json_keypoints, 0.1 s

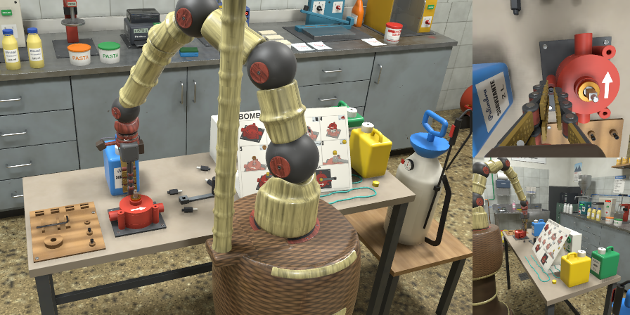R 479 331 82, 0 0 -100, -100 0 0, 8. Base. Camera -930 528 1012, 81 -32 -50, -33 -94 6
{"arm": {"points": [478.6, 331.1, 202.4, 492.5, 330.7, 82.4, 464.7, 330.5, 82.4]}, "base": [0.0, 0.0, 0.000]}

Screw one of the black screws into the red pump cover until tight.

{"arm": {"points": [478.4, 331.2, 202.5, 499.7, 330.7, 82.5, 457.0, 330.6, 82.5]}}
